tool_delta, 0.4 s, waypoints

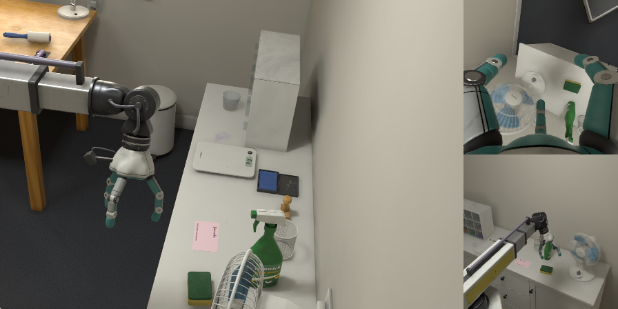R -140 876 932, -9 91 -40, 33 40 86, 117, tips 0 -67 147, 58 34 147, -57 34 147. Camera 2077, 7 60 80, 99 -11 0

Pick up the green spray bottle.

R456544472509492534501t500500500i500500500m500500500
